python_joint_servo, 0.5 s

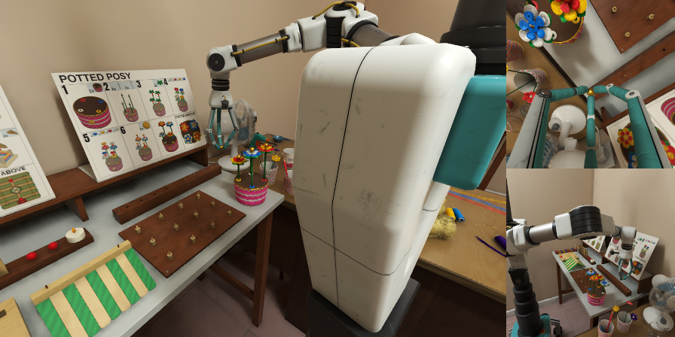R joints 118 36 -123 95 109 -72 14, 642 -215 139, 1 0 -100, 82 58 1, 11, tips 0 -12 200, 10 7 201, -10 7 200. Torso joints 329. Base. Camera -33 245 459, 65 -61 -45, -66 -75 4
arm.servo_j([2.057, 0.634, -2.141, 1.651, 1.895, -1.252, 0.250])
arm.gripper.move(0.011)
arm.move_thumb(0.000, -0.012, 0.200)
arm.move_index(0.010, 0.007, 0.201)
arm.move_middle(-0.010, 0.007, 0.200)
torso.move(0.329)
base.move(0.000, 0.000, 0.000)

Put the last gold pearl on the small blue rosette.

arm.servo_j([2.239, 0.855, -2.150, 2.013, 1.890, -1.332, 0.066])
arm.gripper.move(0.000)
arm.move_thumb(0.000, -0.008, 0.198)
arm.move_index(0.001, 0.002, 0.197)
arm.move_middle(0.000, 0.003, 0.197)
